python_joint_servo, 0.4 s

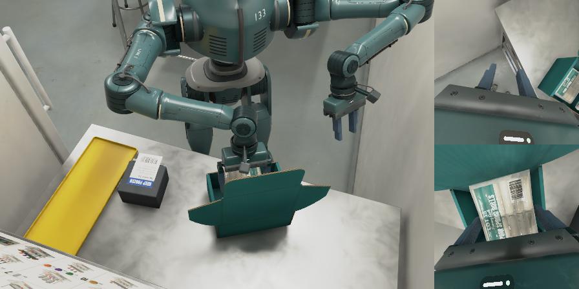R joints 97 25 -99 95 -99 79 73, 515 -71 137, 26 -2 -96, -1 -100 1, 110. L joints 119 57 -115 127 -102 79 90, 435 246 183, 38 14 -92, 34 -94 0, 44. Torso joints 445. Base. Camera 1003 -238 1005, -59 11 -80, 20 98 -1
right.servo_j([1.693, 0.431, -1.733, 1.662, -1.729, 1.378, 1.268])
right.gripper.move(0.110)
left.servo_j([2.070, 0.997, -2.014, 2.218, -1.788, 1.385, 1.567])
left.gripper.move(0.044)
torso.move(0.445)
base.move(0.000, 0.000, 0.000)

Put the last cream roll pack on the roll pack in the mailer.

right.servo_j([1.690, 0.404, -1.730, 1.649, -1.734, 1.377, 1.278])
left.servo_j([2.069, 0.999, -2.014, 2.219, -1.788, 1.384, 1.565])
